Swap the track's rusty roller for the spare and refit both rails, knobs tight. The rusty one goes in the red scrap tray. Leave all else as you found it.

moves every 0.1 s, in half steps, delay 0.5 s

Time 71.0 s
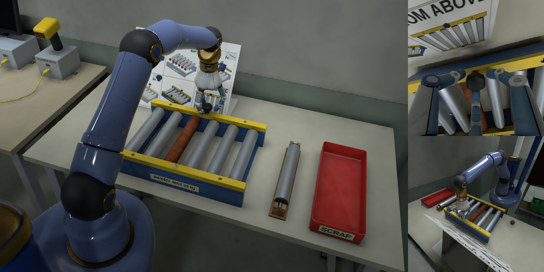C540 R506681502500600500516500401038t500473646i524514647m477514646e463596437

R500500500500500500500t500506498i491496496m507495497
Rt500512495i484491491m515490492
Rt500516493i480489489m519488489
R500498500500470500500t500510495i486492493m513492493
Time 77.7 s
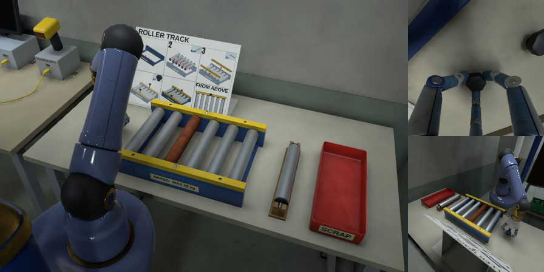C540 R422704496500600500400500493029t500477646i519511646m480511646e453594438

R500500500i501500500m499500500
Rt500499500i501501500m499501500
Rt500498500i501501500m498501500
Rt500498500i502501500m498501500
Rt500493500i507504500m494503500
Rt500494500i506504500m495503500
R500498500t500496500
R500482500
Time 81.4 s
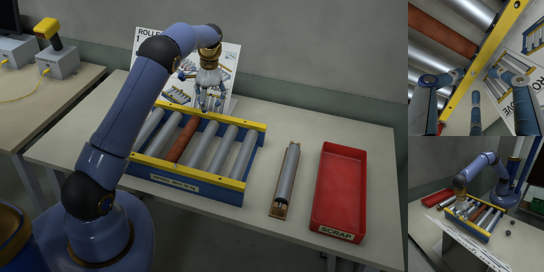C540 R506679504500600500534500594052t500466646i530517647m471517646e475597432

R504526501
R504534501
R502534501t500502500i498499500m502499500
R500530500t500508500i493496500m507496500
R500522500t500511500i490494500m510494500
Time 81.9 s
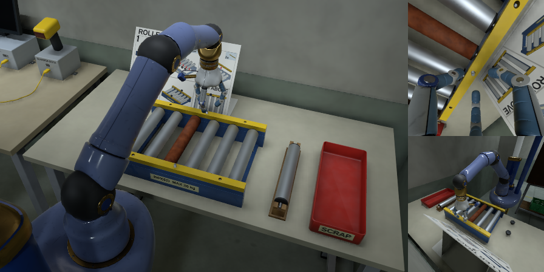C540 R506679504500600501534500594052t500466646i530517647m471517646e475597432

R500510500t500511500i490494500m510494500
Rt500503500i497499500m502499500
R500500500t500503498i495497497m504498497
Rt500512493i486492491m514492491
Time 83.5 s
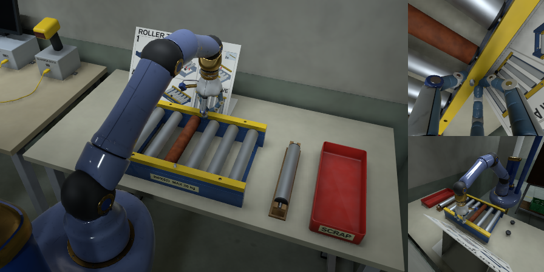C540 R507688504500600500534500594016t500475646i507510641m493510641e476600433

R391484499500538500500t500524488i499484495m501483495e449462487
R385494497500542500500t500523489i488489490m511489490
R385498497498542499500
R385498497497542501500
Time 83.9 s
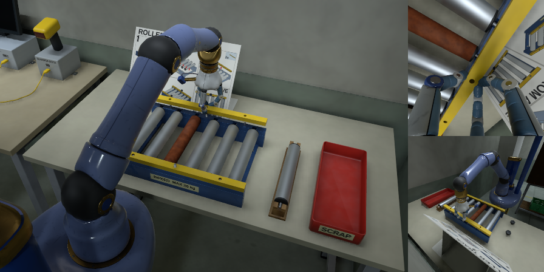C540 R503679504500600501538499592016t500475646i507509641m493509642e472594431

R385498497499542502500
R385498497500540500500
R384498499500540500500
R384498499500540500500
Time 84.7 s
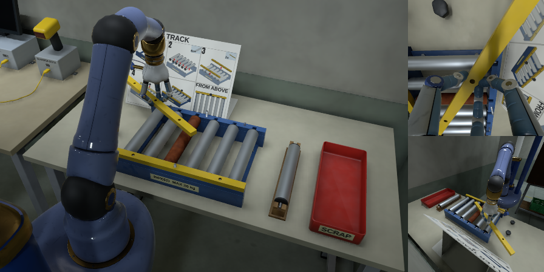C540 R457676503500600500582500557016t500476646i506510641m494510641e448584428

R385502497500540500500
R387506496500540500500
R387514498502540501500
R389524498502540501500
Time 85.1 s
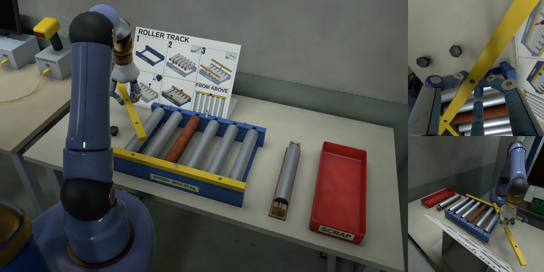C540 R432676503500600500595500530016t500476646i506510641m494510641e437583428

R395540498500538500500
R404556497500536500500
R420570498500528500500
R442582497502520501500
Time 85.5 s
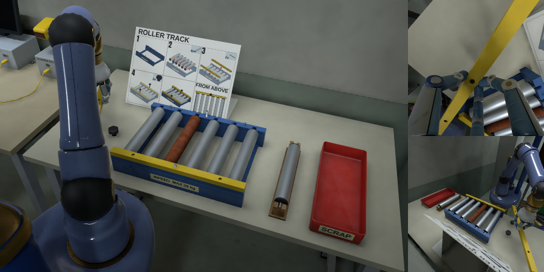C540 R408676503500600500600500501016t500476646i506510641m494510641e425586430

R466582499502512501500e477538524
R485572499501506503500
R496554501501502503500
R501538498
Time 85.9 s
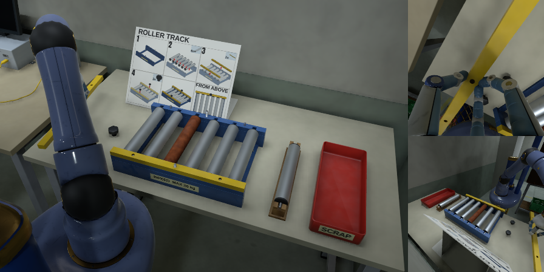C540 R387686502500600500597500474016t500476646i506510641m494510641e413594434

R501522498
hold
R502506501
hold
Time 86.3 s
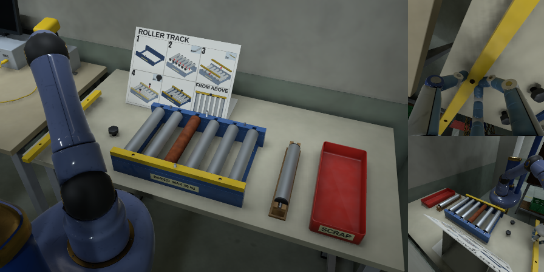C540 R380702502500600500594500467016t500476646i506510641m494510641e409601438

hold
R502502501t500511495i495493496m505493496
R502500501t500501500i499500500m501500500
Rt500499500i501500500m499500500
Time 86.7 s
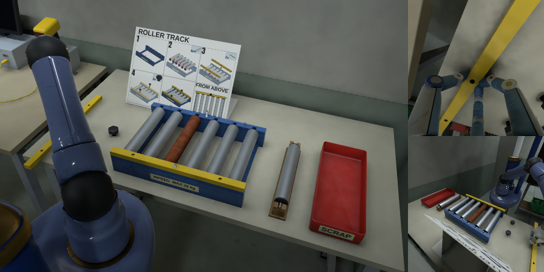C540 R380706502499600501594501467016t500476646i506510641m494510641e409602439

Rt500499500i502501500m499501500
R500500500t500498500m498500500
Rt500497500i503501500m497501500
Rt500493501i513504503m487504503
Rt500491500i518506504m482506504
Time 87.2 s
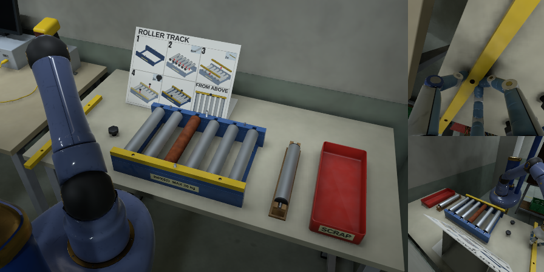C540 R380706502499600500594501467019t500475646i507511642m493511642e409602439

Rt500491501i515503504m485503504
Rt500493501i509501503
R500496500
R500478500m498500501
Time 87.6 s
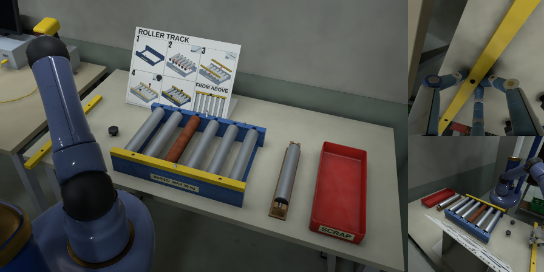C540 R380706502499600500594501467025t500472646i511513642m489513642e409602439

R503454499502502501500t500501500i504501501m496501501
R508424494513510506500t500503499
R515406486525518513500t500503500i503501500
R532400475532524517500t500502500
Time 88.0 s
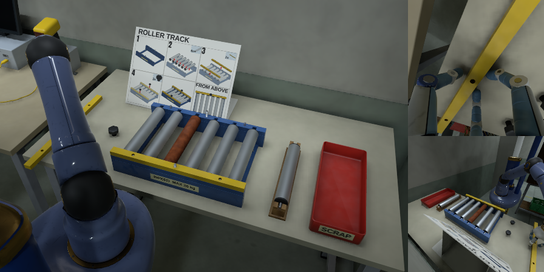C540 R380705502500600500594500467049t500463647i526516646m475516646e409602439

R551406462534528518500
R569422452532532519500
R579440442527534520500
R588460439518536515500
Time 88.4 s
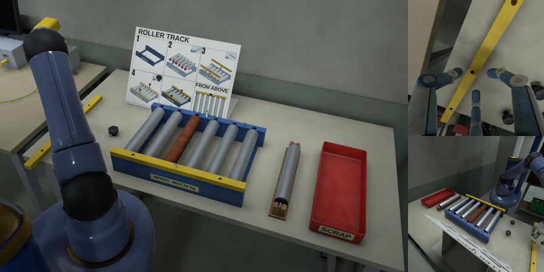C540 R382692501495599510592508461051t500465646i529517647m471516647e413590430

R593472437507538511500
R594484435497538508500
R594492435494538506500
R593496437492538504500
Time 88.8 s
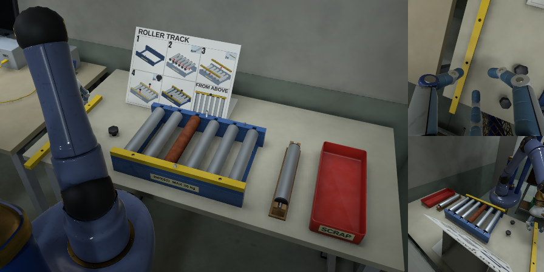C540 R394675493486593535578532446051t500466647i529517647m471517647e425572407

R595498437490540503500
R596500435490540503500
R596502435490540503500
R596500435491540501500
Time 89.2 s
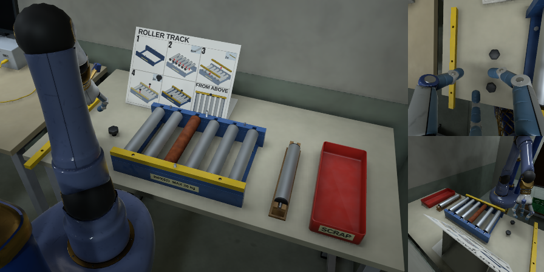C540 R416670478490591541556539427052t500466647i529517647m471517647e434565390

R597500438492540499500
R598500436492540499500
R598500436491540501500
R595500437485540501500e478502478
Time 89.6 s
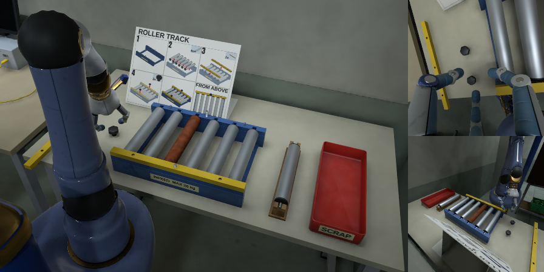C540 R434670466497592539534537414052t500466647i529517647m471517647e441564377

R597500438476540502500e475498504
R596504440468540508500
R591512444465538511500
R577526454466532512500
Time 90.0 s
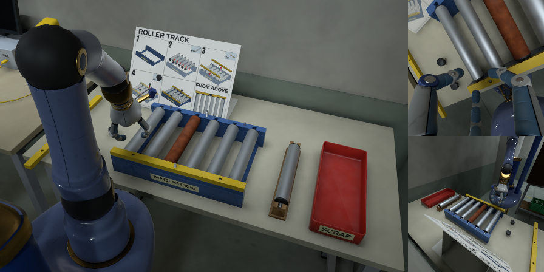C540 R454671452505594534507534406052t500466647i529517647m471517647e443565365

R555536468473524512500
R534536482482516509500
R515530492490508505500
R503518497
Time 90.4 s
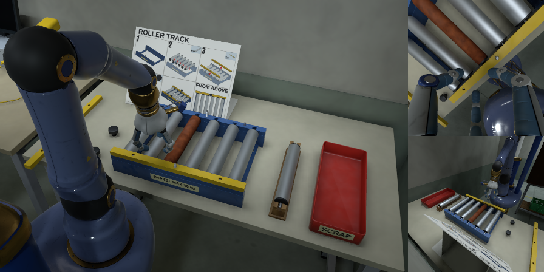C540 R473672439506599515479516404052t500466647i529517647m471517647e441564369

hold
hold
hold
R500500500498500499500
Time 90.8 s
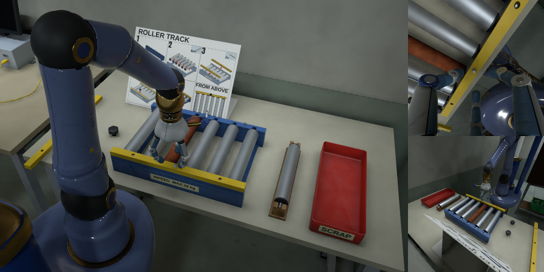C540 R481679434499600501466501406052t500466647i529517647m471517647e445564383

hold
hold
R499520502
R499540502t500503500i497499500m503499500
R499544502t500509500i493496500m508496500
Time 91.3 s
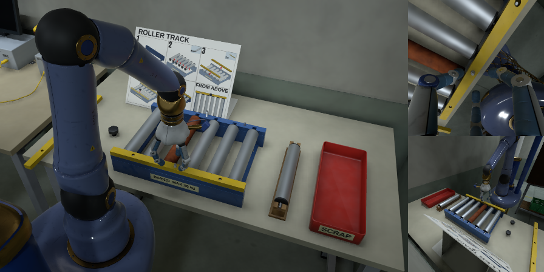C540 R481680434500600501466500406052t500466647i529517647m471517647e445564384

R500534500t500512500i490494500m511494500
R501518498t500512500i490494500m511494500
Rt500503499i496498499m504498499
Rt500508496i490494495m510493495
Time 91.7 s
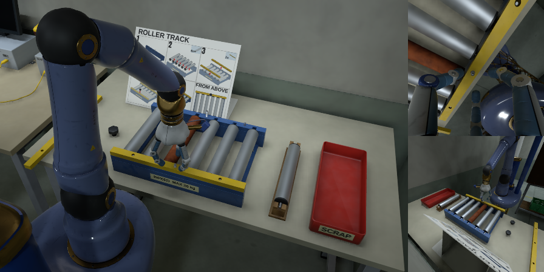C540 R481682434500600500466500406051t500466647i529517647m471517647e446565388

R500502500t500517491i481488488m518487488
Rt500522489i477485485m523485484
Rt500522489i483486488m518485487
Rt500525488i490485493m512485491
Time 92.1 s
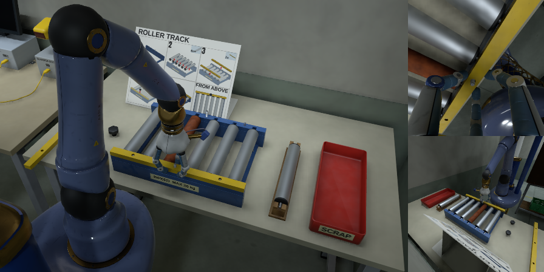C540 R481688434500600500466500406031t500476648i521513647m481512647e447566392

Ri495485495m506484494
R500496500t500524489i495484495m506483494
R500482500i496483494
R497464501t500524488m505482493
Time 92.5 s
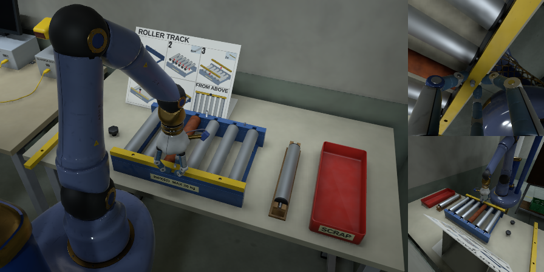C540 R481689434500600500466500406017t500476646i508511641m492511641e447566392

R489448507500494500500
R477442518500486500500t500524488i487487489m513487488
R449454538500474500500
R426472555500462500500
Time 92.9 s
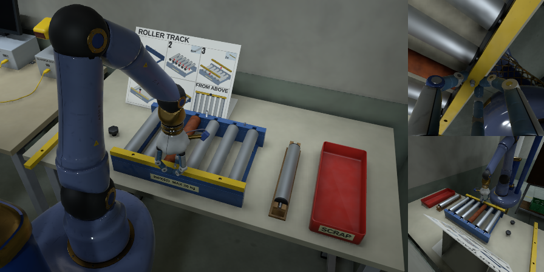C540 R481688434500600500466500406016t500476646i507510642m493510642e447566391

R412488565499454502500m511486490
R410496567499452502500
R410500567501452503500
R412500565501454503500
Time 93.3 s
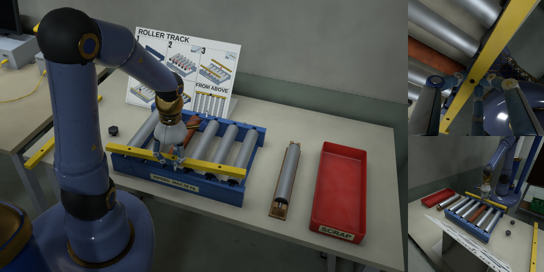C540 R475677438500600500476500403016t500476646i507510642m495510641e444564383

R411500565501454503500
R410502567502452501500
R411502565502452501500
R411500565501452503500
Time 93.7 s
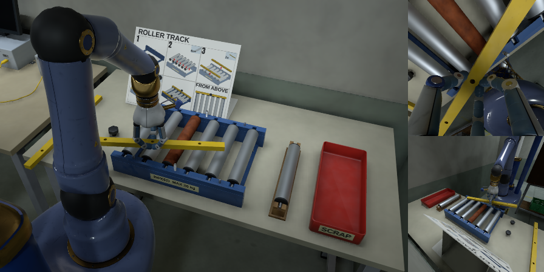C540 R459675450501600499505499400016t500476646i507510642m495510641e442565388

R410500567501454503500
R412504565501454503500
R412508565501454503500m510485490
R412514565501452503500
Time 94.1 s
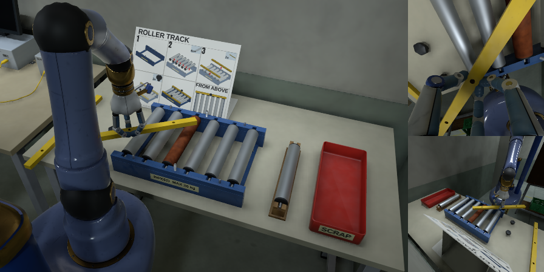C540 R441676463501600500538499407016t500476646i507510642m495510641e438567399

R412524565502454501500
R416536562502456501500
R424554557501460503500
R435568550501466503500
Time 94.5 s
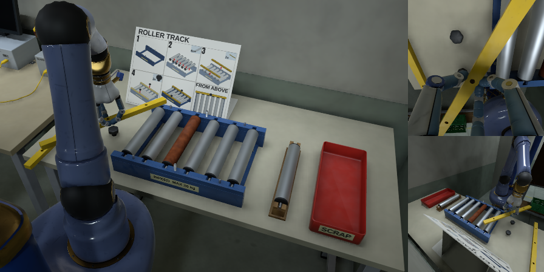C540 R422676477500600500566499425016t500476646i507510642m495510641e434572411

R454578535502474501500
R469582523502482501500
R484576511
R494562504501496503500
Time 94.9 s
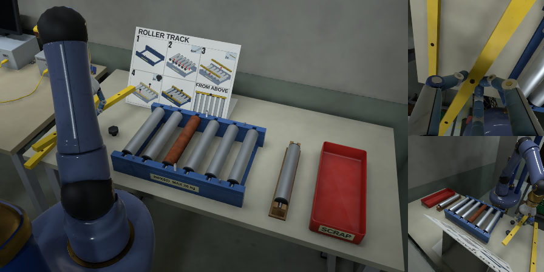C540 R404681490501600500587499450016t500476646i507510642m495510641e427582425

R502544501i488486489m509484490
R502528501
R502514501
hold
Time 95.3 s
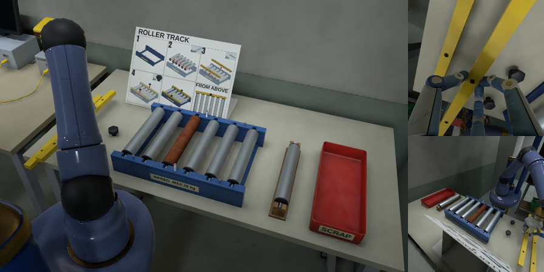C540 R395698497501600499594499466016t500476646i507510642m495510641e422592436

hold
R502502501t500512495i494493495m506493495
R502500501t500499500i499500500m501500500
Ri501500500m499500500
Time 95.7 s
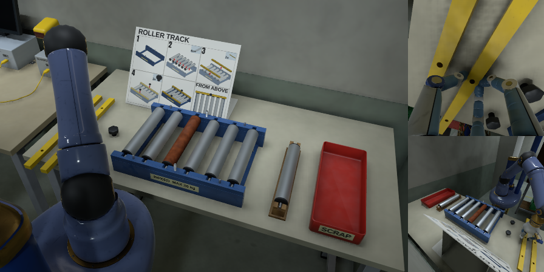C540 R395706497500600500594500467016t500476646i507510641m495510641e421595438

R500500500t500498500i501501500m499500500
Rt500498500i502500500m498500500
R500500500t500498500i502501500m497501500
Rt500492500i513504502m485504502
